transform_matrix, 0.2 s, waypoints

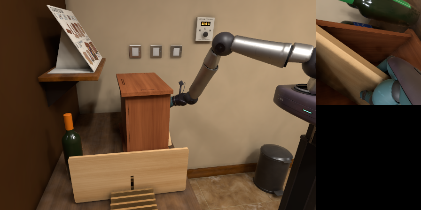R 605 -481 223, 99 6 11, 12 -75 -66, 4, tips 16 35 124, 22 54 126, 4 54 125, -12 52 121, -26 50 108. Base. Camera 756 612 631, -17 -92 -37, -99 17 2
matrix: -0.045 0.119 0.992 0.605 -0.663 -0.746 0.059 -0.481 0.747 -0.655 0.112 0.223; gripper: 0.004; thumb: 0.016 0.035 0.124; index: 0.022 0.054 0.126; middle: 0.004 0.054 0.125; ring: -0.012 0.052 0.121; little: -0.026 0.050 0.108
base: 0.000 0.000 0.000

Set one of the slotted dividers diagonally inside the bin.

matrix: -0.050 0.117 0.992 0.619 -0.671 -0.740 0.054 -0.479 0.740 -0.663 0.115 0.224; gripper: 0.000; thumb: 0.022 0.078 0.099; index: 0.019 0.026 0.110; middle: 0.005 0.046 0.122; ring: -0.011 0.044 0.117; little: -0.026 0.048 0.107
